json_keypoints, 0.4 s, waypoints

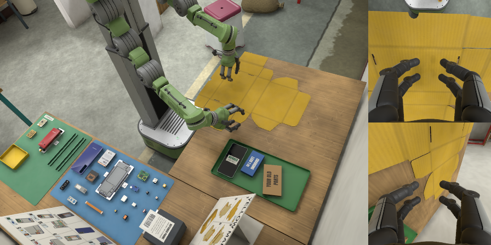R 678 -206 71, 36 70 -62, 5 65 76, 40, tips 18 -28 146, 18 28 146, -18 28 146, -18 -28 146. L 518 38 50, 1 0 -100, 0 100 0, 40, tips 18 28 146, 18 -28 146, -18 -27 147, -18 27 147. Base. Camera 1039 -877 1128, -43 41 -80, 83 53 -17
{"right": {"points": [634.3, -289.4, 145.5, 676.1, -225.1, 48.4, 679.0, -186.1, 94.1], "thumb": [18.4, -28.3, 146.3], "index": [18.4, 27.9, 146.4], "middle": [-18.4, 28.1, 146.4], "ring": [-18.4, -27.8, 146.3]}, "left": {"points": [517.3, 37.8, 169.6, 518.5, 67.5, 49.6, 518.4, 8.0, 49.6], "thumb": [18.4, 27.9, 146.4], "index": [18.4, -27.6, 146.2], "middle": [-18.4, -27.5, 146.6], "ring": [-18.4, 27.5, 146.6]}, "base": [0.0, 0.0, 0.000]}

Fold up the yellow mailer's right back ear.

{"right": {"points": [633.7, -289.8, 144.5, 676.4, -224.0, 48.7, 679.2, -185.5, 95.7], "thumb": [18.4, -28.4, 146.4], "index": [18.4, 28.0, 146.4], "middle": [-18.4, 28.3, 146.4], "ring": [-18.4, -28.4, 146.4]}, "left": {"points": [516.5, 35.5, 169.4, 516.3, 65.3, 49.3, 516.2, 5.5, 49.4], "thumb": [18.4, 28.0, 147.0], "index": [18.4, -27.7, 146.1], "middle": [-18.4, -28.1, 145.8], "ring": [-18.4, 28.1, 145.8]}, "base": [0.0, -0.1, 0.000]}
